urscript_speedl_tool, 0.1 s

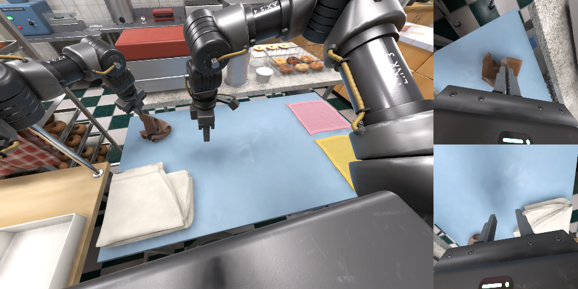R -38 379 352, -3 100 -1, 10 -1 -99, 41. L -361 432 536, -17 93 33, 50 -21 84, 5. Base. Head -14 52. Camera 1422, 0 78 62, 100 0 0

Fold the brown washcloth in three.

speedl(in_tool([0.000, 0.000, 0.000, 0.00, 0.00, 0.00]), a=5) # right
rq_move(160) # right
speedl(in_tool([-0.032, 0.032, -0.131, -0.07, 0.00, -0.29]), a=5) # left
rq_move(255) # left
set_base([0.000, 0.000, 0.00])
set_head([0.00, 0.00])
